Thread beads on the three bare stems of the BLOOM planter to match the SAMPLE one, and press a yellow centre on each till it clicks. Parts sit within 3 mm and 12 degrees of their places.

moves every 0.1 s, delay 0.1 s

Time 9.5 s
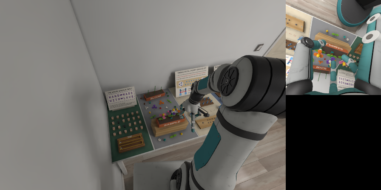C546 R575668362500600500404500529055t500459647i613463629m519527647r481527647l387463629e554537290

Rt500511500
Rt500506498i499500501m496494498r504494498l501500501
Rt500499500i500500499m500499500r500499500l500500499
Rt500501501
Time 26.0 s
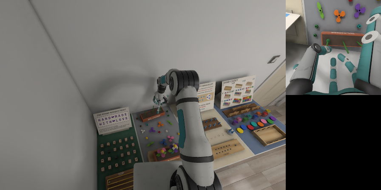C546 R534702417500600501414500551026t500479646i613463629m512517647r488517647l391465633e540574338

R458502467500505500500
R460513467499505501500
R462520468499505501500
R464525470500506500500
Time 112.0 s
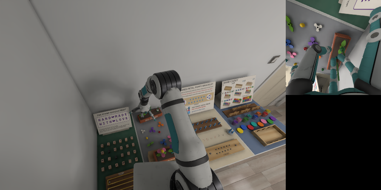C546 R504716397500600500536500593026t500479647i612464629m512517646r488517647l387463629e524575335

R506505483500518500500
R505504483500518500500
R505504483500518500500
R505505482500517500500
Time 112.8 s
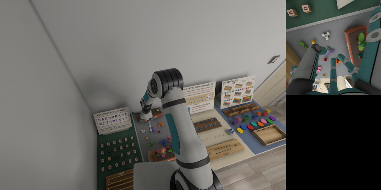C546 R508722383500600500580500560026t500479647i612464629m512517646r488517647l387463629e524572333

R505505482500518500500
R505506483500518500500
R506506483500517500500
R506506483500517500500
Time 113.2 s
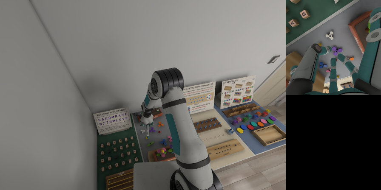C546 R510725374500600500594500533026t500479647i612464629m512517646r488517647l387463629e524571332

R505506483500518501500
R505506483500518501500
R506506483500518500500
R505507483500518500500
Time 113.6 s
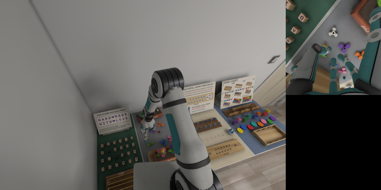C546 R512728367500600500600500505026t500479647i612464629m512517646r488517647l387463629e524570332

R505507483500517500500
R505507483500517500500
R505507484500518500500
R505507484500518500500
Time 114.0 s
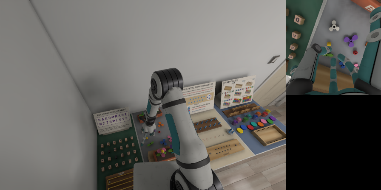C546 R514732360500600500598500478026t500479647i612464629m512517646r488517647l387463629e523571333

R505507484500518500500
R505507483500518500500
R505507483500517500500
R505508484500517500500
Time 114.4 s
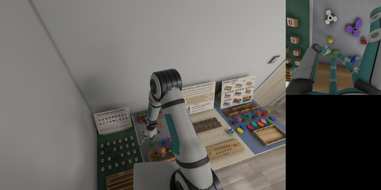C546 R516735353500600500588500452026t500479647i612464629m512517646r488517647l387463629e523573334

R505509484500518500500
R505509485500518500500
R504509487500517500500
R503510491500514500500
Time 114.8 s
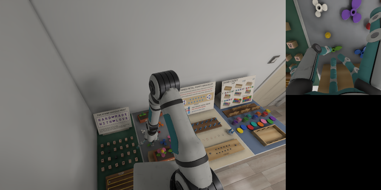C546 R517740347500600500572500430026t500479647i612464629m512517646r488517647l387463629e522576335

R502509496500510500500
R501504499500505500500
hold
hold
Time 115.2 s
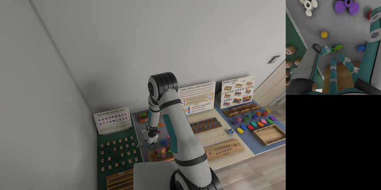C546 R517742346500600500564500424026t500479647i612464629m512517646r488517647l387463629e521578336

hold
R501500499
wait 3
R501502499500501500500
R501506499500502500500
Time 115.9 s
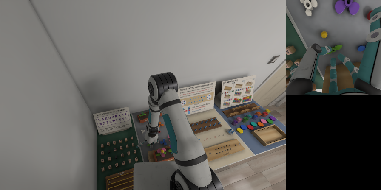C546 R518743347500600500565500424026t500479647i612464629m512517646r488517647l387463629e521579337

R501510499500502500500
R500513499
R500512499
R501508499
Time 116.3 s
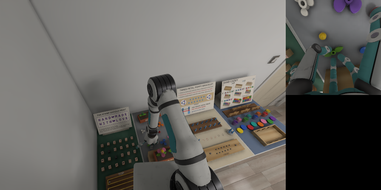C546 R517748346501600499563499422026t500479647i612464629m512517646r488517647l387463629e520584339

hold
hold
R501500499
hold
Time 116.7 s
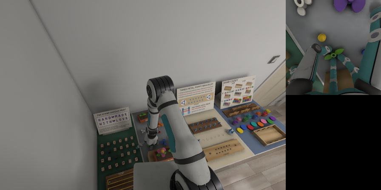C546 R517749346501600499563499422026t500479647i612464629m512517646r488517647l387463629e520585339

hold
Rt500502500m500499500r501498500
Rt500505500m497496500r503496500
Rm495494500r503496500
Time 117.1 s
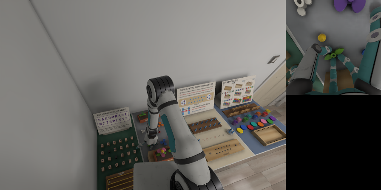C546 R517749347501600500563499422025t500480647i612464629m512517646r488517647l387463629e520585339

Rt500505500m497496500r503496500
Rt500505500m497496500r503495500
Rt500502500m498496500r503495500
Rt500504497i500500501m499497498r501498498l501501501
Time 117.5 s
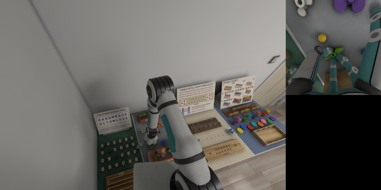C546 R517749347500600500563500422014t500484648i612464629m508512647r491512647l387463629e520585339

Rt500505497i498500503m499497498r501497497l504502504
Rt500507497i496501504m498496498r502496497l506502505
Ri494502505l506502505
R501499499i494502505l505502504
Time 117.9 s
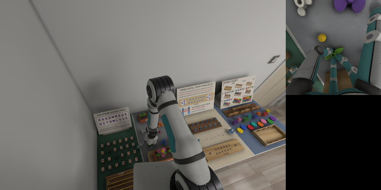C546 R517749347501600500563499422012t500485647i610464632m507511646r493511646l392465633e520585339

R502491499500498500500i494502505l506502505
R502483500500495500500i494502505l506502504
R502481505500490501500i494502504
R503483508500485500500
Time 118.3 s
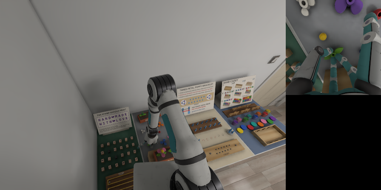C546 R518744347500600500567500426011t500485647i603467637m507511647r493511646l399467639e522580337

R504485512500482500500m498495497l503501502
R505486514500482500500i497501502
R505487515500482500500
R505488515500482500500
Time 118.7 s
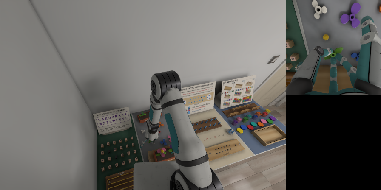C546 R519739352500600500583500444011t500485647i599468640m507511646r493511646l401468640e524576336

R506488515500483500500
R506488516500483500500
R505489516500482500500
R505490516500482500500
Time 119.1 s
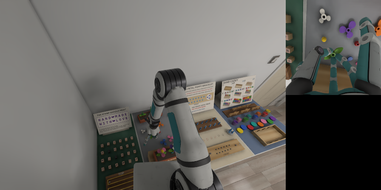C546 R521733360500600499596499471011t500485647i597468641m507511646r493511646l402469641e528572335

R505489516500482501500
R505489516500482501500
R506490517500482500500
R506491516500482500500
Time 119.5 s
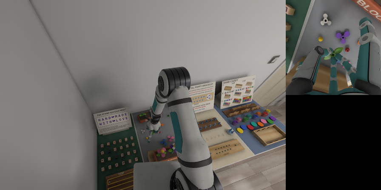C546 R523729368500600500600500499011t500485647i597468641m507511646r493511646l402469641e531570334

R505491516500483500500
R505490516500483500500t500507497m499496498r501497499
R506490517501482500500
R506491517501482500500
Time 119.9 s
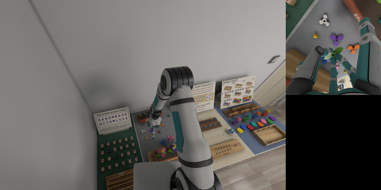C546 R525726374500600499597500523011t500485647i597468641m507511646r493511646l402469641e533570334

R506491517500482500500
R505491517500482500500
R505491517500483500500
R506491517500483500500
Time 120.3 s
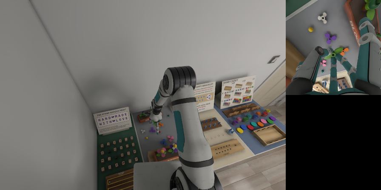C546 R527722382500600500587500549011t500485647i597468641m507511647r493512647l402469641e535569334

R506492517500482500500
R506492517500482500500
R506492517500482500500
R506492517500482501500
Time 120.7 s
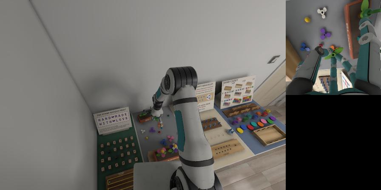C546 R529718391500600499568500573011t500485647i597468641m507511647r493512647l402469641e537571335

R506492517500482501500
R506492517501483500500
R505493517501483500500
R505493517500482500500
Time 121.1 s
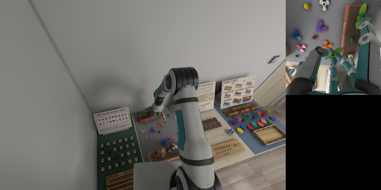C546 R531715399500600500545500589011t500485647i597468641m507511647r493512647l402469641e539572336

R506493518500482500500
R506493517500482500500
R506493517500482500500
R506493518501482500500
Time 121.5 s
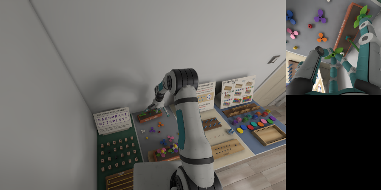C546 R533712407500600499519501598011t500485647i597468641m507511647r493512647l402469641e540575338

R506495518501483500500
R506495518500483500500
R506496518500482500500
R506497518500482500500
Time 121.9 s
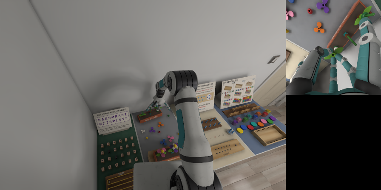C546 R536710416500600500491500600011t500485647i597468641m507511647r493512647l402469641e541579341

R506499518500482500500
R505503516501483500500
R504506510501486500500
R502507504500490500500
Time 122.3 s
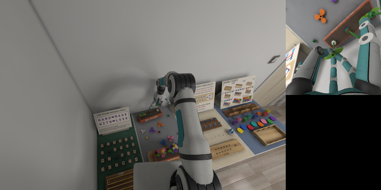C546 R538711423500600500465500594011t500485647i597468641m507511647r493512647l402469641e542585344

R501505500500495500500
hold
hold
hold
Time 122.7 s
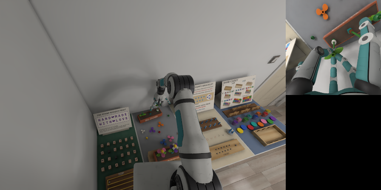C546 R538713424500600499459501591011t500485647i597468641m507511647r493512647l402469641e542587344

hold
R499502497501499501500
R498505495
R499507495
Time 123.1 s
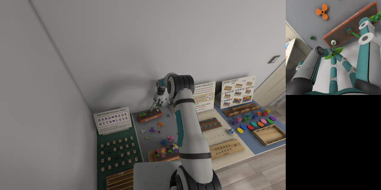C546 R537714423500600500458500591011t500485647i597468641m507511647r493512647l402469641e542586344

R500507497
R500508499
R501509499
R501511499
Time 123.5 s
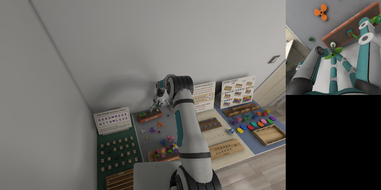C546 R537718422500600500458500591011t500485647i597468641m507511647r493512647l402469641e542589345

R501513499
R501518499
R501523499
R501517499
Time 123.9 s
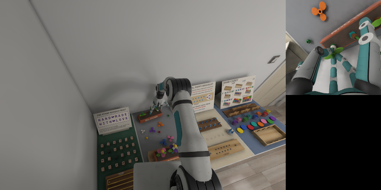C546 R537727422500600500458500591011t500485647i597468641m507511647r493512647l402469641e542595347

R500508499
R500502499
hold
hold
